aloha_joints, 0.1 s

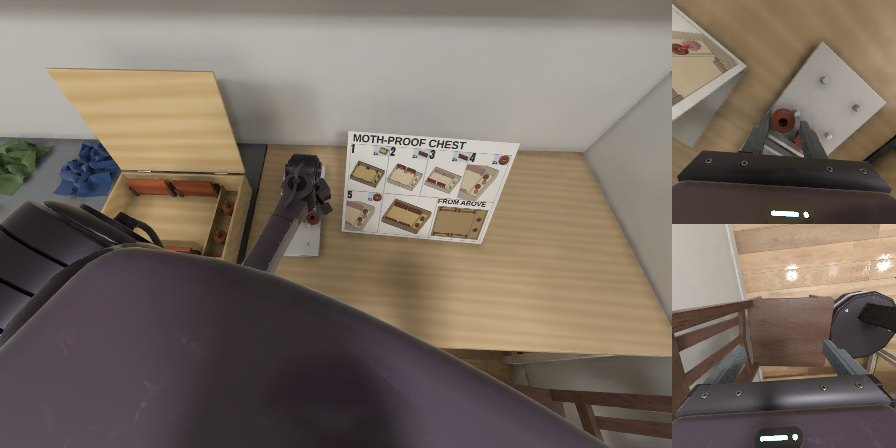R joints -3 2 91 98 18 -101 -133, 30 -610 912, 0 0 -100, -42 91 0, 110. L joints 3 0 8 86 13 -90 36, 462 294 847, 0 0 -100, -84 55 0, 44. Torso joints 875. Base. Head 27 61. Camera 111 29 1569, 43 23 -87, 46 -89 0
[0.059, 0.004, 0.140, 1.508, 0.228, -1.567, 0.626, 0.40, -0.054, 0.034, 1.587, 1.713, 0.311, -1.757, -2.328, 1.00, 0.875, 0.000, 0.000, 0.000, 0.479, 1.063]

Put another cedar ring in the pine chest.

[0.056, 0.004, 0.140, 1.510, 0.218, -1.566, 0.614, 0.40, -0.054, 0.034, 1.586, 1.713, 0.311, -1.757, -2.328, 1.00, 0.875, 0.000, 0.000, 0.000, 0.479, 1.063]
